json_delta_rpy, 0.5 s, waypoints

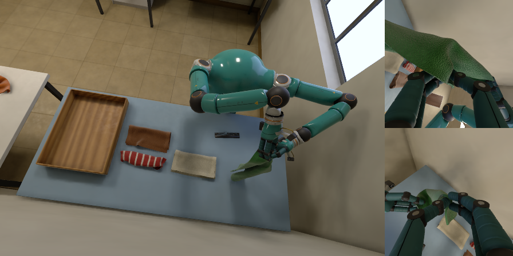R 558 63 479, 62 22 -75, 62 -72 30, 0, tips 0 -6 143, 12 6 145, -12 6 145. L 529 123 347, 61 -79 -5, 27 15 95, 0, tips 0 6 143, 12 -7 145, -12 -7 145. Base. Camera 757 -272 1117, -38 4 -92, -13 99 10

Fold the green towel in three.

{"right": {"position": {"x": -5.0, "y": -1.0, "z": -2.4}, "rotation": {"roll": -2.7, "pitch": 0.1, "yaw": 4.3}, "thumb": {"thumb_x": 0.0, "thumb_y": 11.6, "thumb_z": -6.2}, "index": {"index_x": 0.0, "index_y": -9.7, "index_z": -4.4}, "middle": {"middle_x": 0.0, "middle_y": -9.4, "middle_z": -4.5}}, "left": {"position": {"x": -2.0, "y": 10.0, "z": 4.4}, "rotation": {"roll": 2.2, "pitch": 5.0, "yaw": -0.7}, "thumb": {"thumb_x": 0.0, "thumb_y": -15.3, "thumb_z": -8.1}, "index": {"index_x": 0.0, "index_y": 12.8, "index_z": -6.0}, "middle": {"middle_x": 0.0, "middle_y": 12.9, "middle_z": -6.0}}, "base": {"forward": 0.0, "left": -0.3, "turn_left": 0.0}}
